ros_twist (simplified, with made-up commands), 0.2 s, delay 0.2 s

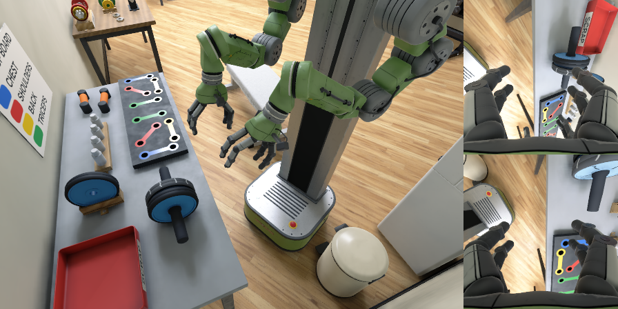R 415 -144 181, 21 6 -98, 91 -38 17, 100, tips 18 -58 146, 18 58 147, -18 58 147, -18 -58 147. L 459 45 201, 46 -20 -86, 79 -34 51, 99, tips 18 58 147, 18 -57 147, -18 -58 147, -18 58 147. Base. Camera 782 344 731, -45 -48 -75, -71 71 -3

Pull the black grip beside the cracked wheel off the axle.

right_twist: {linear: {x: 0.000, y: 0.000, z: 0.000}, angular: {x: 0.00, y: 0.00, z: 0.00}}
right_gripper: {position: 0.100}
right_thumb: {thumb_x: 0.000, thumb_y: 0.000, thumb_z: 0.000}
right_index: {index_x: 0.000, index_y: 0.000, index_z: 0.000}
right_middle: {middle_x: 0.000, middle_y: 0.000, middle_z: 0.000}
right_ring: {ring_x: 0.000, ring_y: 0.000, ring_z: 0.000}
left_twist: {linear: {x: 0.000, y: 0.000, z: 0.000}, angular: {x: 0.00, y: 0.00, z: 0.00}}
left_gripper: {position: 0.100}
left_thumb: {thumb_x: 0.000, thumb_y: 0.000, thumb_z: 0.000}
left_index: {index_x: 0.000, index_y: 0.000, index_z: 0.000}
left_middle: {middle_x: 0.000, middle_y: 0.000, middle_z: 0.000}
left_ring: {ring_x: 0.000, ring_y: 0.000, ring_z: 0.000}
cmd_vel: {linear: {x: 0.017, y: 0.000}, angular: {z: 0.00}}
